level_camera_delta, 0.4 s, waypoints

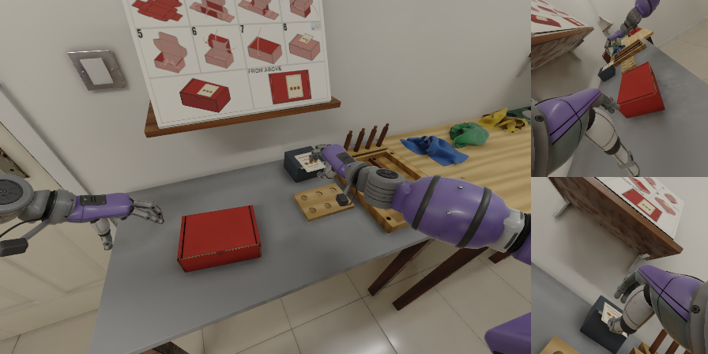R 161 396 494, -23 77 59, -32 -63 70, 36, tips 15 20 124, 24 71 125, 6 71 125, -10 40 66. L -315 424 277, 9 99 7, -81 11 -58, 96, tips 15 13 123, 24 -106 124, 6 -107 126, -10 -40 66. Base. Head -15 42. Camera 531, 0 67 74, 100 0 0

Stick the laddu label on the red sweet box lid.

R526544533504511504492t500507499i500495499m500496499r500500499 L500500500500500500499t500500500i500500500r500500500 B500500500
